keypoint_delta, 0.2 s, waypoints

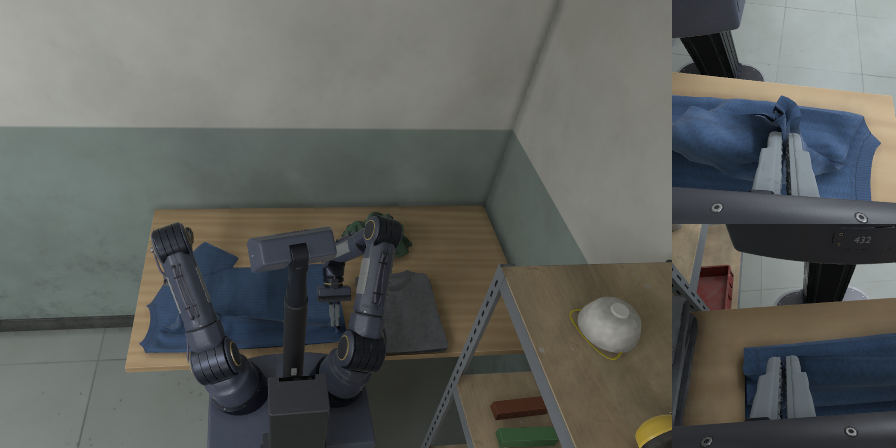R 118 1545 1114, 8 74 -67, -99 0 -12, 3. L -377 1481 1099, 9 74 -67, -99 0 -13, 4. Base. Camera 1603, 6 70 72, 100 -8 0

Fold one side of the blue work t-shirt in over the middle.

R499529514499472474507472475 L494564551506473476497474475 B500500500
